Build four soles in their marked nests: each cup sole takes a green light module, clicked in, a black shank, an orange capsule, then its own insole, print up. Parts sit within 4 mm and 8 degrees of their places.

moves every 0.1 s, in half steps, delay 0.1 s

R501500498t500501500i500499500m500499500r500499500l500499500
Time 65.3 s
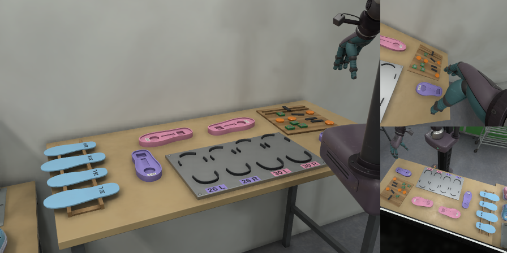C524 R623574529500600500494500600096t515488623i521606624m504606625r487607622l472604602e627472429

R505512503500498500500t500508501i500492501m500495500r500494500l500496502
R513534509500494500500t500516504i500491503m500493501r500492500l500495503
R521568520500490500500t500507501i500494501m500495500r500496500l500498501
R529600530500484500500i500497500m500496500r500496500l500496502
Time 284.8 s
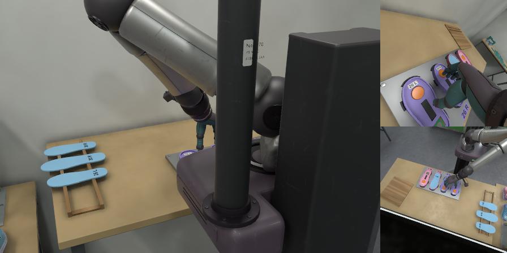C524 R511625494500600500562500578071t515504625i521590626m504590626r488591622l473589609e466513413

R356498460499450502500
R357498461499452502500
R356498460499452502500
R356500458499452502500
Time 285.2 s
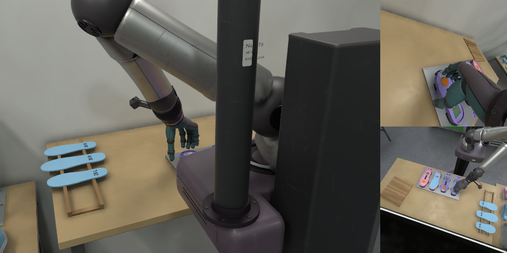C524 R487625488501600500538500592071t515504625i521590626m504590626r488591622l473589609e466513398

R356500458499452502500
R357498461500450500500
R357498461500450500500e505506466
R357498461502450501500
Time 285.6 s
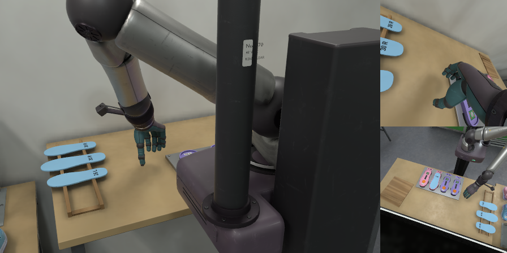C524 R463625482500600500513500599071t515504625i521590626m504590626r488591622l473589609e467513389

R356498460501452503500
R357500461499452502500
R357502461499452502500
R365506463499454502500
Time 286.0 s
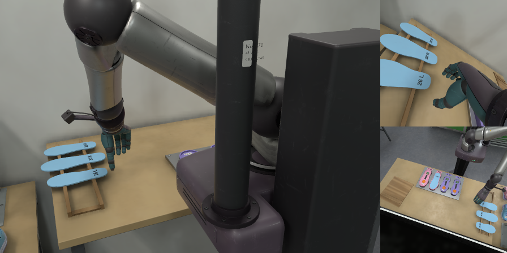C524 R440625476500600500485500599071t515504625i521590626m504590626r488591622l473589609e467514386

R394518469501462503500
R427528479499472502500
R464530487499482502500
R486522497
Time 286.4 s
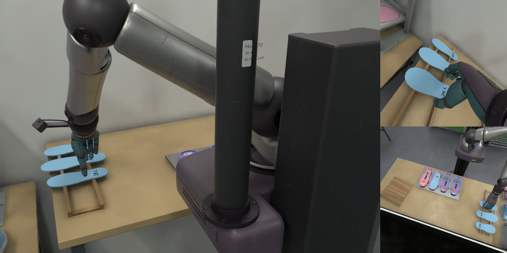C524 R421627471500600500463500593071t515504625i521590626m504590626r488591622l473589609e466516389

R498512499
hold
hold
hold
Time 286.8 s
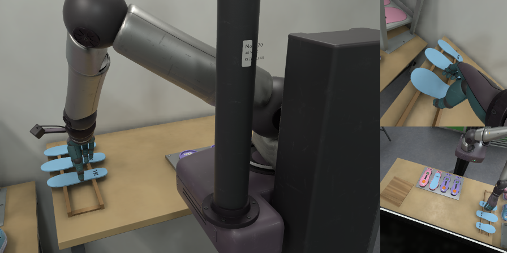C524 R418630471500600500459500591071t515504625i521590626m504590626r488591622l473589609e465516392

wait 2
R504506497
R503512495
R503520495500502500500
R502522496
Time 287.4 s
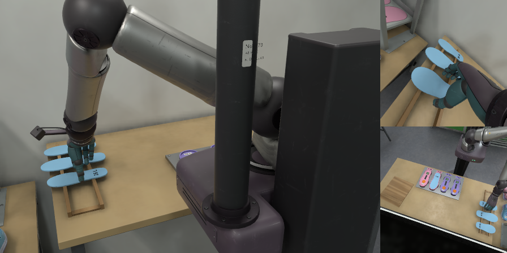C524 R419632470500600500459500591071t515504625i521590626m504590626r488591622l473589609e464517393

R504518497
R503512499
hold
hold
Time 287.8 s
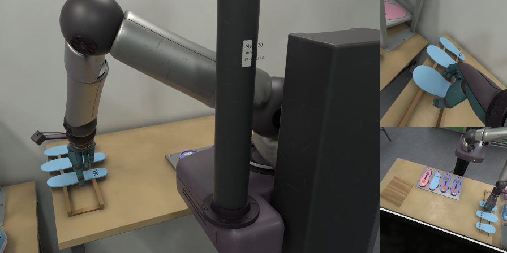C524 R419634470500600500460500592071t515504625i521590626m504590626r488590621l473589609e463519392

R503504499500500500500
Rt500504500i500496500m500495500r500495500l499497500
Rr500494500l499497500
Rt500504500i500496500m500495500l499499499
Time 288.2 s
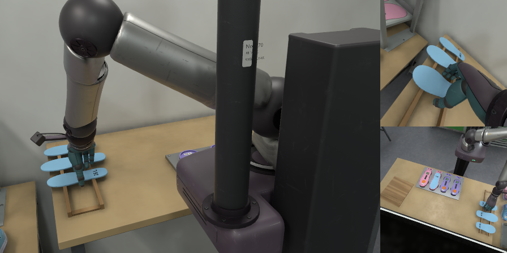C524 R418634470500600501460499592067t515506625i521588626m504587626r488590621l473585610e463520392

Rt500504500i500496500m500495500r500494501l500502498
Rt500504500i500496500m500495500r500494501l500503498
Rt500504500i500496500m500495500l499504498
Rt500504500i500495500m500494500r500499500l499508498
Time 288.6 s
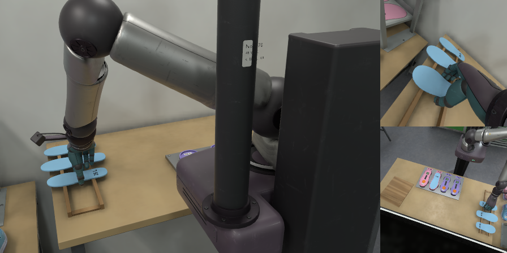C524 R418634470500600501460499592057t515510625i521583626m504581626r488587622l474582611e463520392

Rt500499500m500494500
Rt500502500i500500499m500500499
Rt500508499i500499499m500500499r500498500
R505498498t500510499i500499500
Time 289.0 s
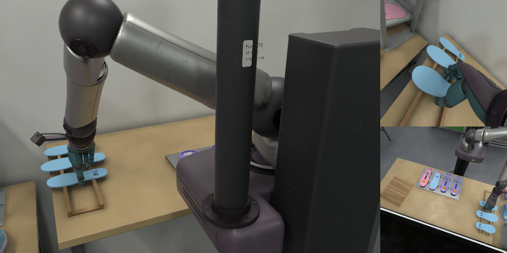C524 R418634470500600501460499592055t515510625i521581625m504578625r488588621l473590609e463520392

R505478498i500497501m500498500
R512456500497502501500t500506500i500495500m500496500
R529442505499514502500m500495499
R555444507500530500500r500499500
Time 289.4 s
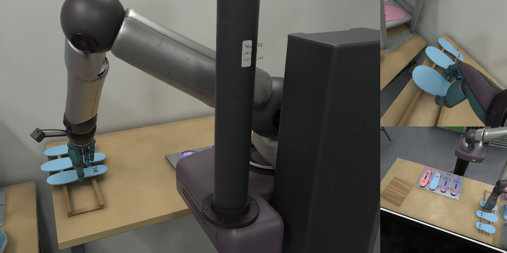C524 R419631470500600500460500592053t515512624i521581626m504579626r488586621l473590609e464518391

R578460511500542500500t500507500
R589476512500548500500
R596488516500550500500
R597494519500550500500
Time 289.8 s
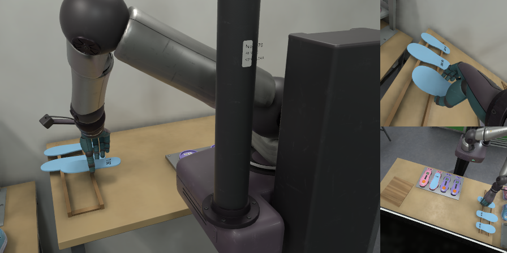C524 R431625472500600500481500598053t515511625i521581625m504578625r488585621l473590609e467517383

R598496517500550500500e493540458
R596498516500550500500e492542464
R596500516501550498500
R596500516501550498500
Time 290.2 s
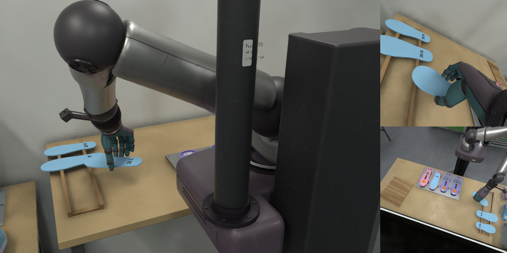C524 R446625474499600500509500600053t515511625i521581625m504578625r488585621l473590609e466522377

R598500517501550498500
R596498516500550500500
R596498516500548500500
R596498516500548500500
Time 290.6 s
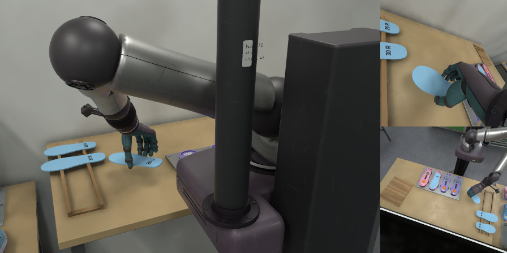C524 R461625477500600500537500593053t515511625i521581625m504578625r488585621l473590609e464528375

R598500517498550499500
R598500517498550499500
R598500517500550500500
R596498516500550500500t501508499m500498500r500499500e480526532
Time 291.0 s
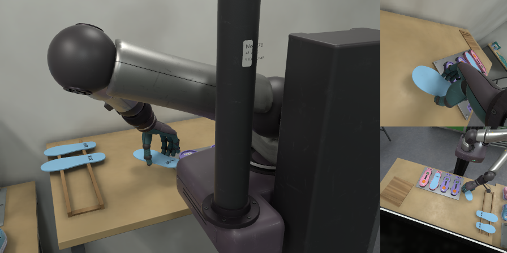C524 R477625480500600500561500580053t515511625i521581625m504578625r488585621l473590609e462530378

R596498516500550500500
R596500516500550500500
R594500515500548500500
R592502516501546498500
